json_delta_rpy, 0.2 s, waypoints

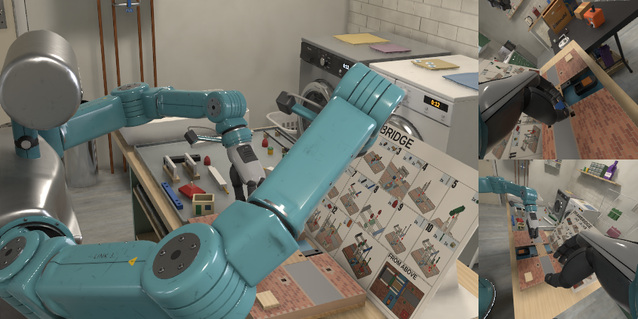R 507 -276 294, -26 27 -93, 71 70 0, 38, tips 15 20 124, 21 74 126, 4 73 125. L 536 30 96, 2 -1 -100, -20 98 -1, 15, tips 15 -31 124, 20 -61 125, 4 -60 125. Base. Camera 110 -966 673, 35 85 -39, 93 -37 1

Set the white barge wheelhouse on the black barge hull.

{"right": {"position": {"x": 0.0, "y": -0.1, "z": 0.0}, "thumb": {"thumb_x": 0.0, "thumb_y": -0.7, "thumb_z": 0.0}, "index": {"index_x": 0.0, "index_y": 0.6, "index_z": 0.0}, "middle": {"middle_x": 0.0, "middle_y": 0.1, "middle_z": 0.0}}, "left": {"position": {"x": -20.6, "y": -37.5, "z": 1.9}, "rotation": {"roll": 0.0, "pitch": -0.1, "yaw": -9.3}, "grip": 0.00, "thumb": {"thumb_x": 1.0, "thumb_y": -16.5, "thumb_z": -5.6}, "index": {"index_x": -0.3, "index_y": 10.3, "index_z": -3.7}, "middle": {"middle_x": 0.6, "middle_y": 7.5, "middle_z": -3.0}}}
